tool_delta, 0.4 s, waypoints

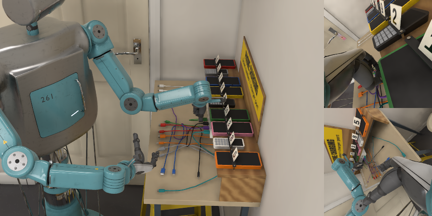R -52 871 1051, 8 -21 98, 59 80 12, 96, tips 15 -12 123, 21 106 124, 4 106 125. L 169 993 1373, 7 99 -8, 18 -9 -98, 0, tips 15 -39 107, 20 -52 109, 6 -44 70. Base. Camera 1072, 0 56 83, 100 0 0

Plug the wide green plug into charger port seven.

R501501500t500500500 L510503500500501501500t504492496i501508495m500500499 B500500500
